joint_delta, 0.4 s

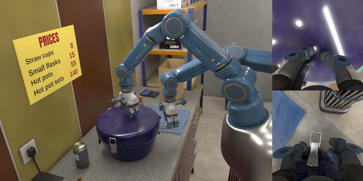R joints -51 93 38 53 -55 69 -92, 248 391 138, 2 0 -100, -100 -6 -2, 48, tips 0 -36 116, 15 35 117, -15 35 118. L joints 46 23 -17 98 -5 43 159, 261 589 209, 0 0 -100, 81 58 0, 11, tips 0 18 116, 15 -16 118, -15 -16 117. Torso joints 276. Camera -752 674 757, 91 -12 -39, -15 -99 -7

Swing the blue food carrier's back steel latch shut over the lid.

R510544481491485460522472t500515500i500485501m500484500 L502506500501502493498501t500500501i500500500m499500500
